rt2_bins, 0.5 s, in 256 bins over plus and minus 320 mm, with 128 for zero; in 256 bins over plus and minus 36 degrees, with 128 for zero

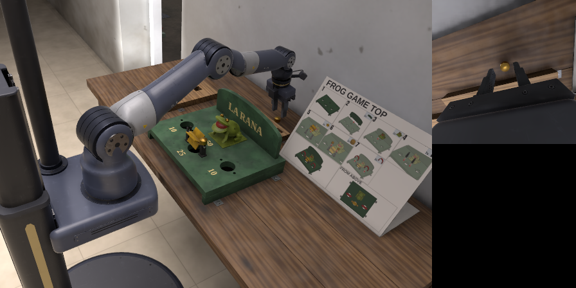R 760 95 47, 14 0 -99, 0 -100 0, 42. Base. Camera -185 -812 832, 47 65 -60, 83 -55 7

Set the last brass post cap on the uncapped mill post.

0 128 128 116 128 128 128 157 128 128 128
